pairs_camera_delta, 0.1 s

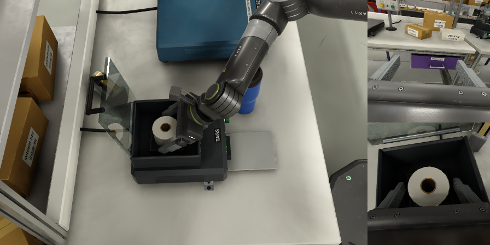R -46 22 1018, -64 35 68, 6 -87 49, 94. L 759 597 595, -98 1 21, 9 -88 46, 110. Camera 1004, -7 -50 -87

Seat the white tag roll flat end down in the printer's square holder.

R: position x=-1 y=-5 z=-8 rotation rx=+0.0 ry=-0.1 rz=+0.1 | L: position x=+0 y=+0 z=+0 rotation rx=+0.0 ry=-0.1 rz=+0.0
